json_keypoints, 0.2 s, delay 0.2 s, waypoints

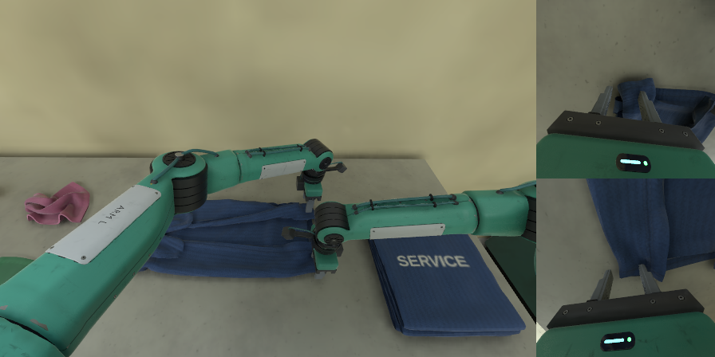R 424 -138 832, 0 0 -100, 100 1 0, 49. L 642 -136 836, -1 0 -100, -100 -3 1, 49. Base. Head 0 46. Camera 137 -2 1476, 69 0 -72, 0 -100 0
{"right": {"points": [424.3, -138.5, 952.0, 389.8, -138.6, 832.0, 458.7, -137.9, 832.0]}, "left": {"points": [643.0, -136.0, 955.8, 607.6, -137.2, 836.1, 676.3, -134.8, 835.5]}, "base": [0.0, 0.0, 0.000], "head": [-0.002, 0.799]}

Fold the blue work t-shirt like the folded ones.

{"right": {"points": [424.3, -138.5, 948.0, 389.8, -138.6, 828.0, 458.7, -137.9, 828.0]}, "left": {"points": [643.0, -135.9, 949.8, 607.6, -137.2, 830.1, 676.3, -134.9, 829.5]}, "base": [0.5, -0.7, 0.000]}
